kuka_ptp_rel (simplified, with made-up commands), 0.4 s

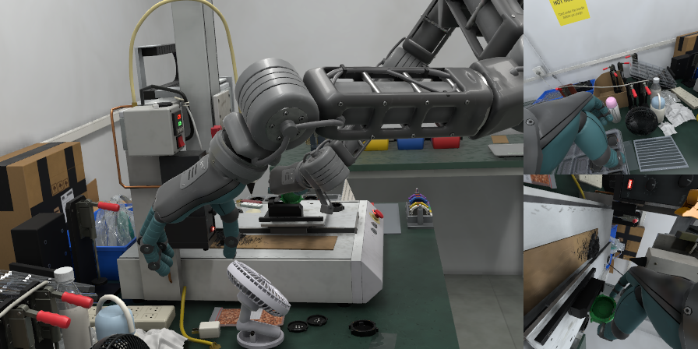R joints 36 -3 -96 62 -23 -102 46, 456 -30 229, 27 -87 -41, 96 30 1, 34, tips 15 14 124, 16 80 125, 7 45 62, -10 43 55. L joints -40 30 63 94 78 -66 -17, 230 690 367, 16 -29 -94, -88 -48 0, 60, tips 15 -9 125, 21 -84 125, 5 -84 125, -13 -85 122. Torso joints 623. Base. Camera -185 1267 629, 47 -85 -24, -88 -47 -7

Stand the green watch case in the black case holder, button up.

R: PTP_REL {A1 -1.20, A2 -1.05, A3 2.83, A4 -2.96, A5 -2.58, A6 2.48, A7 -1.05}
R: GRIP(18.1)
L: GRIP(60.0)
